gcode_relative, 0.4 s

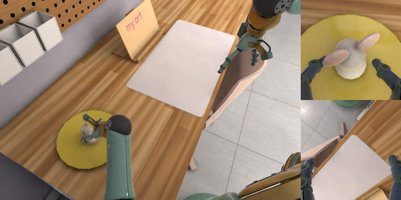R 358 8 287, 0 0 -100, 0 100 0, 83, tips 0 -50 96, 0 49 97. L 418 419 60, 49 51 -71, 71 -70 -1, 49, tips 0 30 96, 0 -30 97. Camera 73 347 627, 57 -21 -79, -31 -95 3

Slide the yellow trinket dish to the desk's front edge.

T1 G91 G1 X-0.3 Y-0.2 Z0.1
T2 G91 G1 X-25.2 Y-26.6 Z-21.8 A0.0 B0.0 C0.0 S57.3
T2 M100 (thumb) 0.0 -1.0 0.1
T2 M100 (index) 0.0 1.5 0.2
